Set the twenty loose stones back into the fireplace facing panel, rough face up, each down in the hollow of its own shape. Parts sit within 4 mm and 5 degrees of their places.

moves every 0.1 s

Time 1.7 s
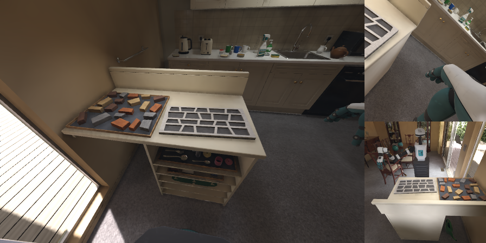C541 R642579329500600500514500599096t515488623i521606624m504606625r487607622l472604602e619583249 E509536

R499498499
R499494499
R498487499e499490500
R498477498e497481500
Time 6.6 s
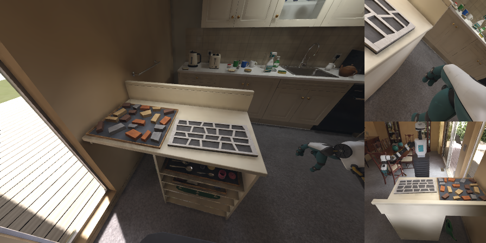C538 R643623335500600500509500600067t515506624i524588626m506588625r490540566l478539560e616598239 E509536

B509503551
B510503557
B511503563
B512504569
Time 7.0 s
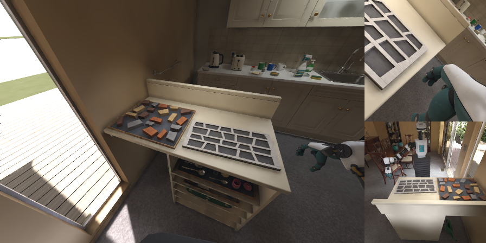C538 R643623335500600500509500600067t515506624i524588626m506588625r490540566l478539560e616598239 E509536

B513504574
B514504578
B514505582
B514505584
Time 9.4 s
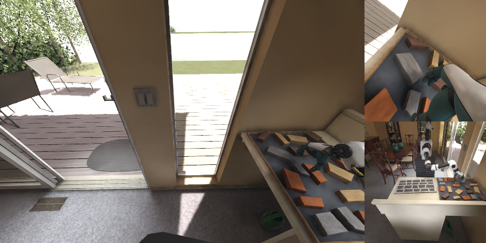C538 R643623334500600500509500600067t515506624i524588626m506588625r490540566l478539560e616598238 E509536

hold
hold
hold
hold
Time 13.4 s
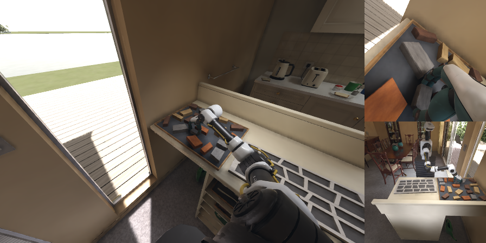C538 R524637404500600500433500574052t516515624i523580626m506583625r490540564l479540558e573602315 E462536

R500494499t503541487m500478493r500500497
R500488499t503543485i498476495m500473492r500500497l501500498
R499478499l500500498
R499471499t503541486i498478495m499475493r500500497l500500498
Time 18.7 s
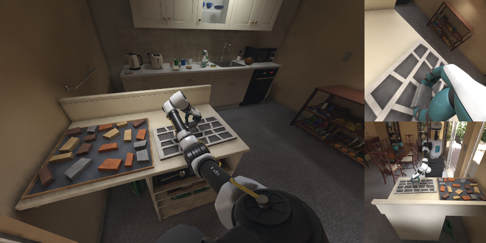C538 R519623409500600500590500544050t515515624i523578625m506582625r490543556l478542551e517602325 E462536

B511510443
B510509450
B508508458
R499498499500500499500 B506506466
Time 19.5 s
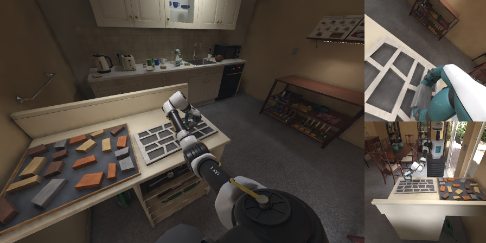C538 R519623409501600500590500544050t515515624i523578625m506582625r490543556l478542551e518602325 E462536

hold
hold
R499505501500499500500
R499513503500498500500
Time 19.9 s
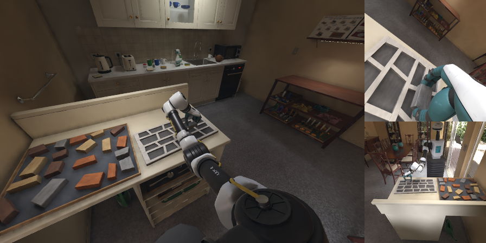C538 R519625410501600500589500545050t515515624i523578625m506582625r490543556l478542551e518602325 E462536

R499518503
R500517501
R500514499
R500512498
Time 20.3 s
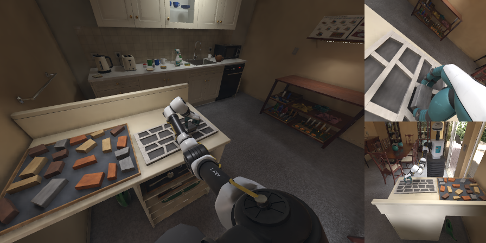C538 R519632411501600500589500546050t515515624i523578625m506582625r490543556l478542551e518603324 E462536

R500509498
R500508499
R500507499
R500506498
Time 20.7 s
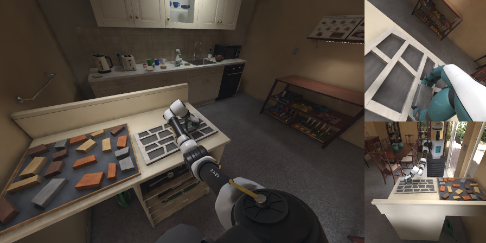C538 R519636411501600500589500546050t515515624i523578625m506582625r490543556l478542551e518605323 E462536

R500502498
hold
hold
R500501499t501518497i499492499m500490498
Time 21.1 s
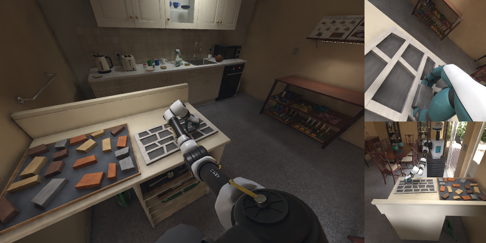C538 R519637411500600500589500546050t515515624i523578625m506582625r490543556l478542551e518605323 E462536

Rt501500500i500500501m500499500
Rt500498500i500502500m500502500
Rt500496500i500504500m500504500
Rt500492500i500507500m500507500r500499502l500499501
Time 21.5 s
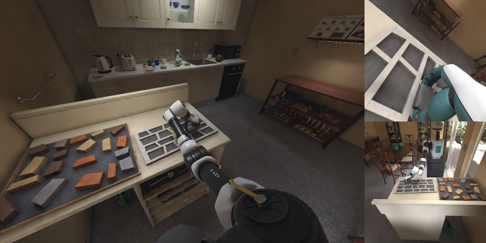C538 R519637411501600500589500546057t515511624i523581625m506584625r490543556l478542551e518605323 E462536

Rt500493500i500508500m500508500r500496504l501497503
Rt500497500i500508500m500507500r500499505l500499504
Rt500501500m500502500r500499503l500499503
R500495498i501500500r500500506l500501504
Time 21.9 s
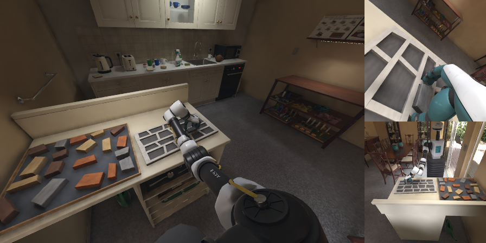C538 R519637411501600500589500546068t515507624i523589625m506591625r490541560l478540555e518605323 E462536

R499491498t500502500i500497500l501499504
R499484498m500498500r500499505l501499504
R500477499i500498500m500495500r500500502
R501474499500498500500t500496500i500503500m500499500
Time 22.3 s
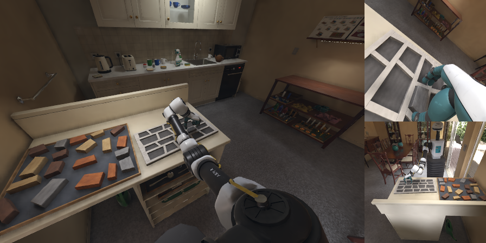C538 R519631411501600500589500546064t515508624i524586625m506588625r490540566l479539559e518604324 E462536

R502476499500495500500m500501500
R503481498500488500500
R506485499500480500500
R509490499500472500500
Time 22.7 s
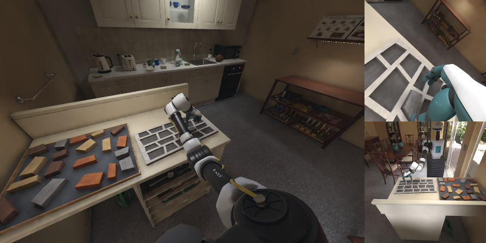C538 R520624411501600500578500563070t515504624i524589625m506590625r490540566l479539559e522605324 E462536

R511494499501467500500
R512497499501464500500
R512498499500462500500
R512498500500462500500
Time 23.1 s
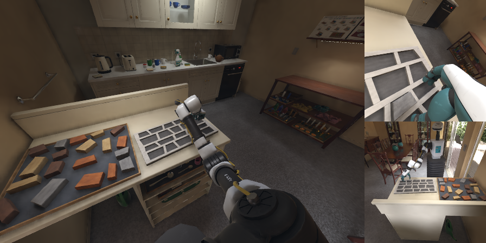C538 R525624411501600500538499592071t515504624i524589625m506590625r490540566l479539559e538610320 E462536

R511498500500463501500
R511498499500463501500
R511498499500463501500
R512498499500463501500
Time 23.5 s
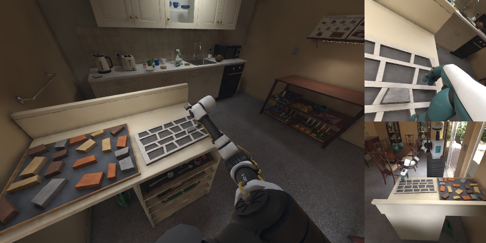C538 R529624412501600500488500599071t515504624i524589625m506590625r490540566l479539559e560607319 E462536

R512498500500463501500
R512497500500463501500
R512498500500463501500
R513497501500463501500
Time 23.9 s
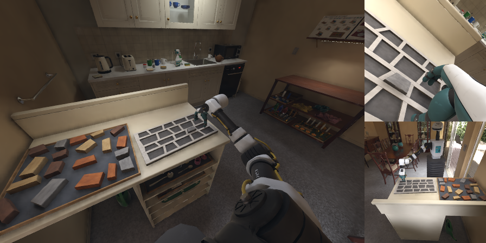C538 R534624412500600500440500580071t515504624i524589625m506590625r490540566l479539559e574596319 E462536

R513498501500463501500
R511498500500464500500
R509498500500468500500
R506498499500474500500
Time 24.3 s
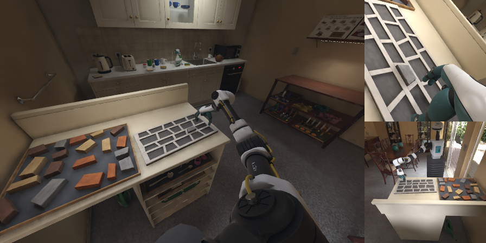C538 R538624413500600500411500545071t515504624i524589625m506590625r490540566l479539559e569590325 E462536

R505498498500482500500
R502498497500490500500
R502497498500496500500
R500498498
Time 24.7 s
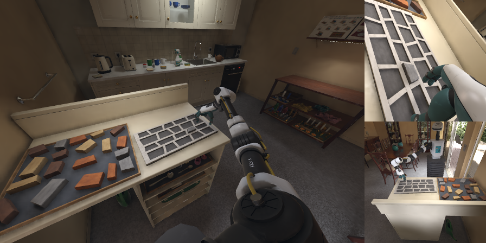C538 R539624413499600500406500533071t515504624i524589625m506590625r490540566l479539559e564588329 E462536

hold
hold
hold
B501500504
B502501513
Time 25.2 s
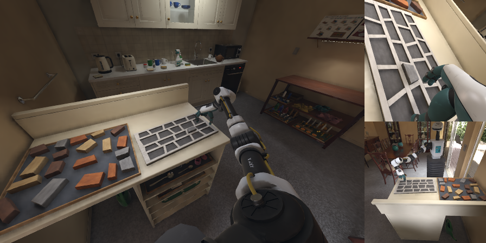C538 R539624413499600500406500533071t515504624i524589625m506590625r490540566l479539559e564588329 E462536

B503501524
B504501533
B506502542
B507503551
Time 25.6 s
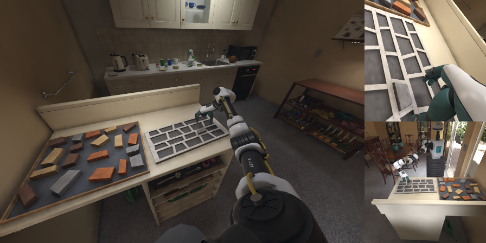C538 R539624413499600500406500533071t515504624i524589625m506590625r490540566l479539559e565588328 E462536

B508503560
B508503567
B509503572
B510503577
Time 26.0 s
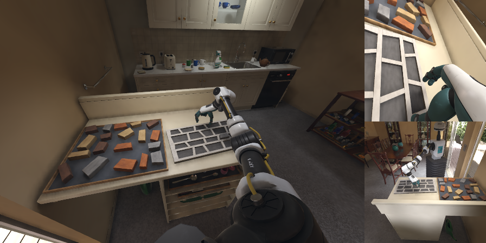C538 R539624413499600500406500533071t515504624i524589625m506590625r490540566l479539559e567588327 E462536

B511504581
R500498498 B511504585
B511504587
B511504587
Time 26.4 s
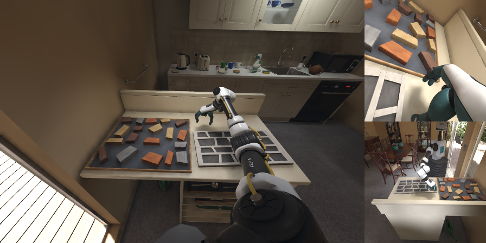C538 R539624413500600499406500533071t515504624i524589625m506590625r490540566l479539559e567588326 E462536

B511505586
B511504584
B511504580
B510503577
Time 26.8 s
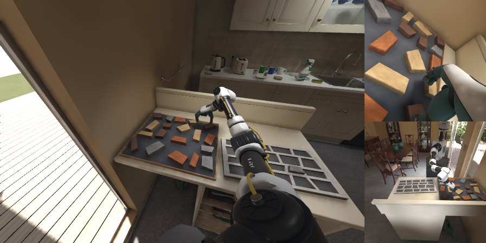C538 R539624413500600499406500533071t515504624i524589625m506590625r490540566l479539559e567588327 E462536

B509504572
B508503565
B508503557
B507502550
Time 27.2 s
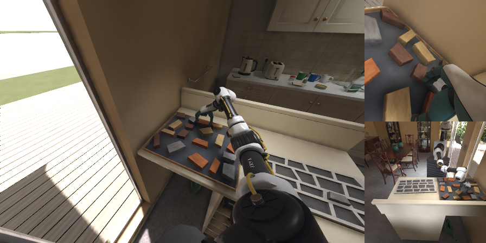C538 R539624413500600500406500533071t515504624i524589625m506590625r490540566l479539559e566588327 E462536

B505502541
B504501532
B503501523
B502500512
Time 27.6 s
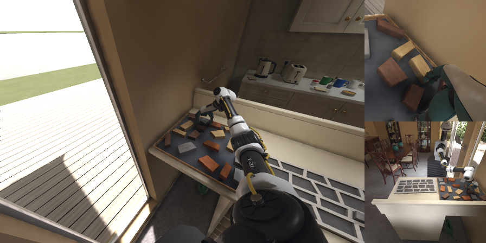C538 R539624413500600500406500533071t515504624i524589625m506590625r490540566l479539559e565588328 E462536

hold
hold
hold
hold
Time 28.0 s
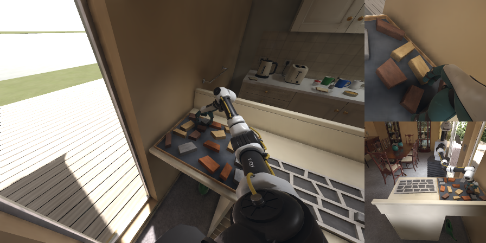C538 R539624413500600500406500533071t515504624i524589625m506590625r490540566l479539559e564588329 E462536

hold
R497505499
R495512500500499500500
R494517500
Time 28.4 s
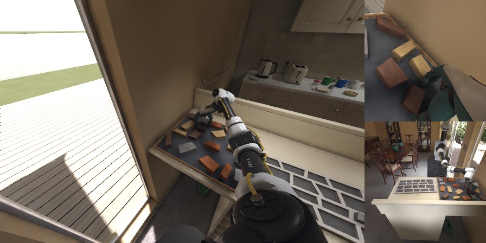C538 R538627413499600499405500533071t515504624i524589625m506590625r490540566l479539559e562588329 E462536

R496517499501499499500
R498518498
R500517498
R500514498
